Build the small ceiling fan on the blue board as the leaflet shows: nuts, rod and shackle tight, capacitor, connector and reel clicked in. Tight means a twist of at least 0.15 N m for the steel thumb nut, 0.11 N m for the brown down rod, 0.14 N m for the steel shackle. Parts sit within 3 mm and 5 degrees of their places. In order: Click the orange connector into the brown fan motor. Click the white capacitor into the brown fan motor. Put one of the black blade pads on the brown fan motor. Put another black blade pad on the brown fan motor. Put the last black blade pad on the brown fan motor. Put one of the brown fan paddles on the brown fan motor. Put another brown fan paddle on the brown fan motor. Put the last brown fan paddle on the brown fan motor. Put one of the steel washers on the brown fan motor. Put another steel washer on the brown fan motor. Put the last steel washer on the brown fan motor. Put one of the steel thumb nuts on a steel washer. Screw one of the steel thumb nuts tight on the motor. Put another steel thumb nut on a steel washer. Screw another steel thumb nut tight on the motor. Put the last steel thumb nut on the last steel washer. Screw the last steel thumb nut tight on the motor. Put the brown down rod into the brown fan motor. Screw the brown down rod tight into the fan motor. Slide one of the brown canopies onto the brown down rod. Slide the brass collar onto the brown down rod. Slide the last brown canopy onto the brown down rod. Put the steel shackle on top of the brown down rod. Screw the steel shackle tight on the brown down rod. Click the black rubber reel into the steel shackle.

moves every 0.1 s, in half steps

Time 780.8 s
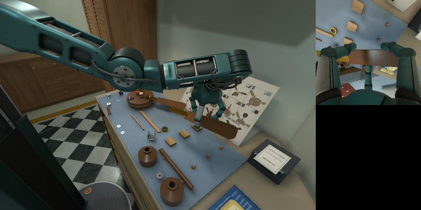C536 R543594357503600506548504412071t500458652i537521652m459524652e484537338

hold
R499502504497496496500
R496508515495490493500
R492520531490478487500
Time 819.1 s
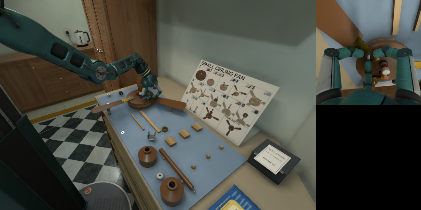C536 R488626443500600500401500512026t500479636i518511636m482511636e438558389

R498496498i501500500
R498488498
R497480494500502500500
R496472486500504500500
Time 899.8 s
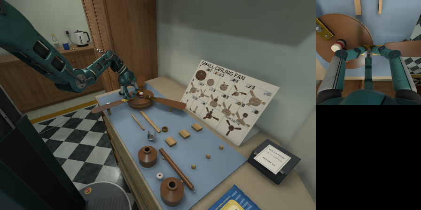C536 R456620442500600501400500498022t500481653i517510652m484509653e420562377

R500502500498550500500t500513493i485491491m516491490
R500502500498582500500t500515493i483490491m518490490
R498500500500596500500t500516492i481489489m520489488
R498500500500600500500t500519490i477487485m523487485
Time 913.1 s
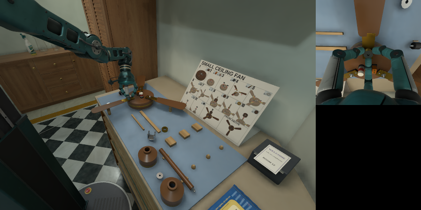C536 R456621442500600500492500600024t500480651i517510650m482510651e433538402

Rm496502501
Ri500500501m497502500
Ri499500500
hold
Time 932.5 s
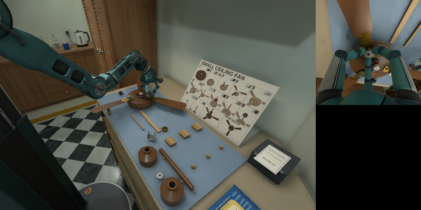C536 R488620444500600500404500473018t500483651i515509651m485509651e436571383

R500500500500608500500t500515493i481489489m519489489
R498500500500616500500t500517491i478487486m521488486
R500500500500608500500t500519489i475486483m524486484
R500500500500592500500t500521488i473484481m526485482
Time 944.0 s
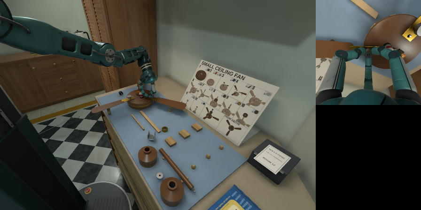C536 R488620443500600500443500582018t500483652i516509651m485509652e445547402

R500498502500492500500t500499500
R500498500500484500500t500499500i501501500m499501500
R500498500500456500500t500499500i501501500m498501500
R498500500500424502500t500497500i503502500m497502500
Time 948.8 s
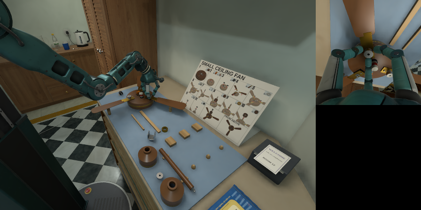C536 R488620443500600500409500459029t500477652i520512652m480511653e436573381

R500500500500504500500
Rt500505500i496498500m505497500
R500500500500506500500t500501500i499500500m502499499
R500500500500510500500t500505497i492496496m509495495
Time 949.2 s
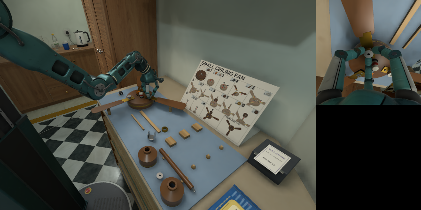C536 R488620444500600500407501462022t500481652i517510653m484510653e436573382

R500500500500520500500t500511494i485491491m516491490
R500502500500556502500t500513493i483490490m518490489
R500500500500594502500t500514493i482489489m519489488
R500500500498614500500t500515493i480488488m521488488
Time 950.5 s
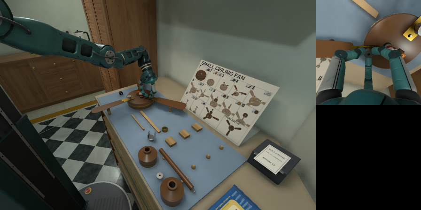C536 R488620443500600500443500582018t500483651i516509651m486508652e445547402

Rt500504498i494496497m506496497
R498498500500496500500t500500499i501500500m501500500
R498498500500492500500t500499500m499500500
R500498500500484500500t500499500i501501500
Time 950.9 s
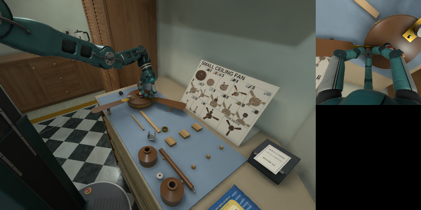C536 R488620443500600500439500580022t500481651i517510652m484509652e445548401

R500498500500456500500t500498500i502501500m499501499
R498500500500424500500t500498499m498501499
R498500498500404500500i502501499
R500500498500392500500t500499500i501500500
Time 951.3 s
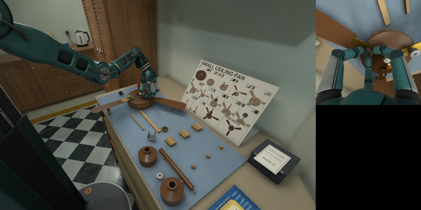C536 R487620444500600500406500534026t500479651i519511651m482510651e439561394

R502500498500384500500
R502500498500380500500m499501500
R502500498502404498500t500499501i501501501m498501501
R502500500502448498500t500498501m497501501
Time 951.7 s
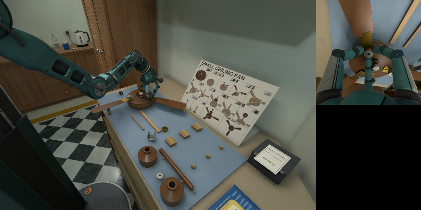C536 R488620443500600500408500461028t500478652i520511652m481511652e436572382

Rt500498501
Ri501501500
Rt500499500
Rt500504500i496498500m504498500
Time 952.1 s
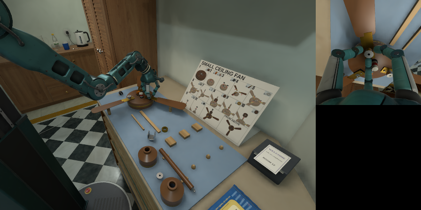C536 R488620444500600500409500458031t500476652i521512652m479512652e436573381

R500500498500504500500
Rm504498500
R498500500500504500500t500504500i496498500m504498500
R498500500500508500500t500502499i496498498m503498498
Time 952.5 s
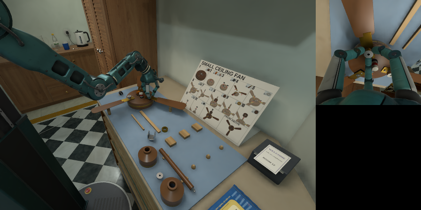C536 R488620443501600500408501461022t500481652i517510653m483510653e436573381

R500500500500512500500t500509496i487493493m512493493
R500502500500532502500t500516492i479488487m521488487
R498502500500572502500t500519490i475486484m524486484
R498500500500604500500t500519489i474485482m526485482
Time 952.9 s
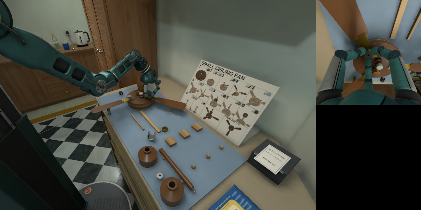C536 R488620443499600501400499498017t500483651i514508651m485509651e436570385

R498500502498616500500t500521488i474485481m527484481
R498500502498610500500
R500500502500594498500t500520489
R501500504500580498500
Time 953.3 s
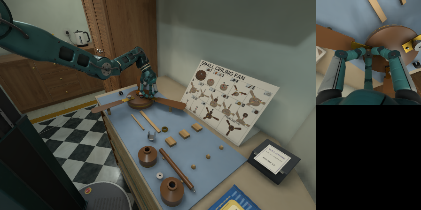C536 R487620443500600500421500561017t500484651i514508651m485509651e441558396

R501498504500566500500
R500498502500538502500
hold
R500498502500502500500
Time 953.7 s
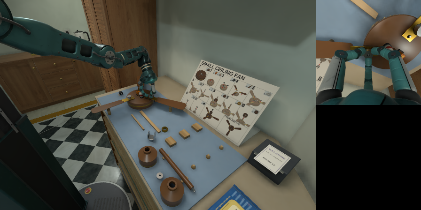C536 R487620443500600500443500582017t500483651i514508651m485509651e445548402

hold
hold
R502498502500498500500t500513493i482490489m519489489
R500498502500496500500t500503499i495497498m505497498
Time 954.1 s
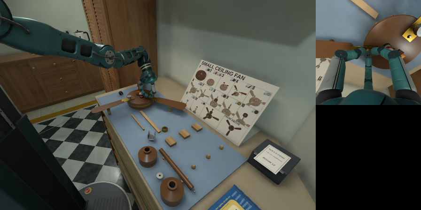C536 R487620443500600500442500582018t500483651i515508651m485509651e445548402

R500498502500492500500t500499500i501500500m499500500
R500498502500482500500t500499500m499501500
R500498502500452500500t500499499i501501499m499501499
R500500502500422500500t500499499i501501499m498501499
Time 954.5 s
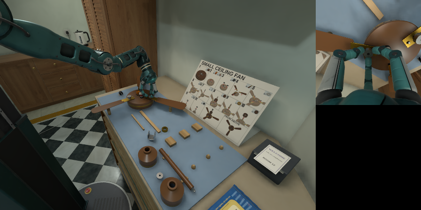C536 R488620444500600500424500564023t500480651i517510652m483510651e443553399

R500500498500402500500t500499499i501501499m498501500
R500500498500390500500t500498500
R499500496500384500500t500499500
R500502498500382500500
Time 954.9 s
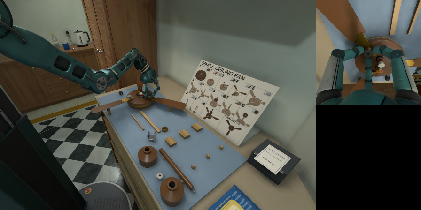C536 R487620444500600500401500489026t500478651i518510651m482511651e437568387

R502502498500408498500i501501500m499501500
R502500500502454498500t500498501i502501501m498501501
Ri503501501m498501501
R500500500t500498501m498501501
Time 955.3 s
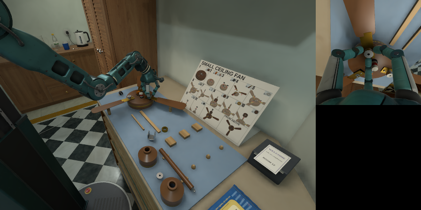C536 R488620444501600500409501459030t500477652i520512652m480512652e436573381

Rt500498501
Rt500503501i497498501m504498501
R500500498500502502500m504498500
R500500498500504502500t500505500i496498500m505497500
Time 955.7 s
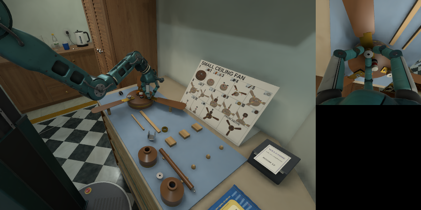C536 R488620443500600500409500459026t500479653i519511653m482511653e436573381

R500500500500506500500t500505500i495497500m504498500
R500500500500508500500t500506497i492496496m508495496
R500500500500510500500t500512494i484491491m517490490
R500502500498536500500m516491491
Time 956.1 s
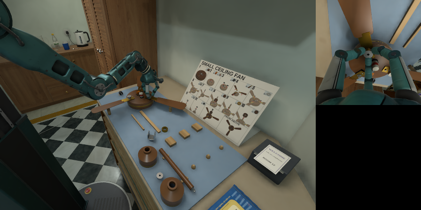C536 R487620443500600500406500465019t500482652i516509652m484509652e436572382

R500502502498578500500
R500502502500606500500t500513494i484491491m517490490
R500500502500616500500t500514492i482490489m519489488
R500500500500608500500t500516491i480488487m521488486
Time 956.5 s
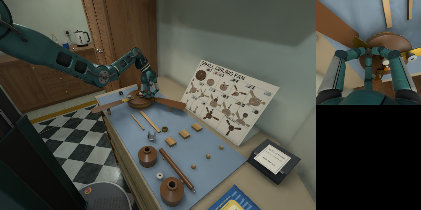C536 R487620443499600501405499532018t500483652i515509652m485509652e438564391

R500500500498590498500t500518490i477487485m523486485
R502500500498578500500t500520489i475486483m525485483
R502500500500564500500t500522488i474485481m527484481
R502500500500536500500
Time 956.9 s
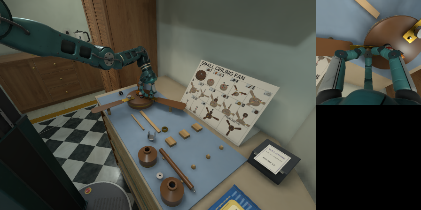C536 R487620444501600500442500581017t500483651i515508651m486508651e444549401

Rm526484481
hold
hold
R502498500500498502500t500514493i484490490m517490490
R502498500500496502500t500502499i497498499m503498499
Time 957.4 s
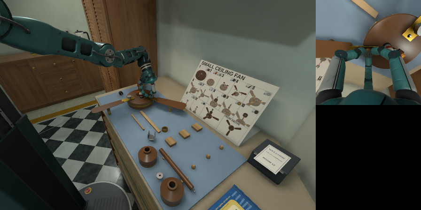C536 R487620444500600500443500582017t500483651i515509651m486508651e445546402

R500498500500492500500t500499500i501500500m499500500
R500498498500482500500t500499500i501500500m499501500
R500498500500452500500t500498499i501500499m499501499
R500500500500422500500i501501499m499501499
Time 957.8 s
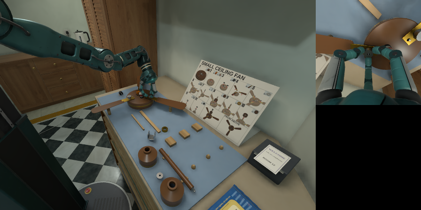C536 R488620444500600500429500570023t500480652i518510652m484509652e443553399

R500500498500402500500t500497500i501501499m498501500
R498500498500390500500
R500502498500384500500m497502500
R500502498500380500500t500499501i502501501m497502501
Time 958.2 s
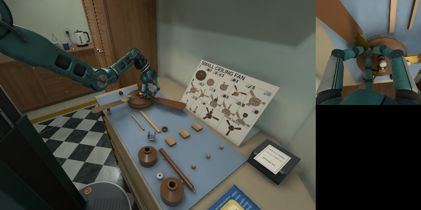C536 R487620444499600500400499500027t500477651i519511651m482510652e437568387

R502500498502406498500t500499501i502501501
R502498500502454498500t500499501i502501501m498501501
Rt500499500
Rt500499500
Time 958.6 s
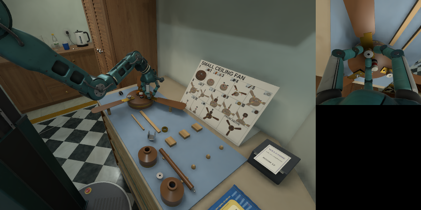C536 R488620443501600500409501458031t500476653i520512652m479512652e436573381

hold
hold
R500500498500502502500t500503500i498499500m502499500
R500500498500504502500t500505500i497498500m504498500
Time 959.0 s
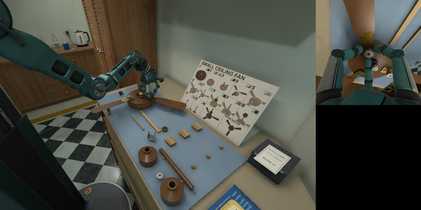C536 R488620443500600500409500459031t500476652i521512652m479512652e436573381

R500500500500506500500t500505500i496498500m504497500
R500502500500506500500t500505500i496498500m504497500
R500502500500508500500t500504500i496498500m504498500
R500500500500518500500t500504498i495497498m506497497
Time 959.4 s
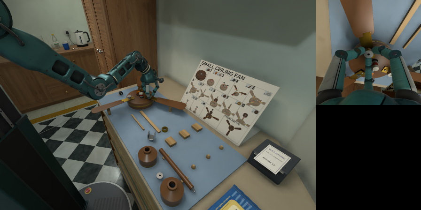C536 R488620444500600500407500462022t500481653i517510652m483510653e436572382

R498502500500556500500t500511494i486492492m515491491
R498504500500594500500t500516491i480488487m521488486
R500502500498614500500m520489488
R498500500498616500500t500519490i476486484m524486484
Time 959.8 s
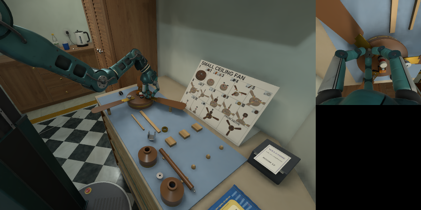C536 R488620444500600500402499521018t500483651i515509651m485508651e438566390

R498500500500600500500t500520489i474485482m526485483
R498500500500584500500t500521488i474485481m526485482
R498500500498574500500
R498498500498550500500i474485482m525486483
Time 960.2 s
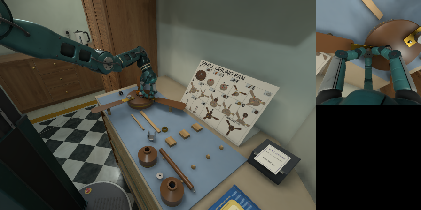C536 R488620443501600500436500577017t500484651i515509651m486508651e444550401

Rm525485482
Rt500519490i476486484m523487485
Rt500521488i473484481m526485482
hold
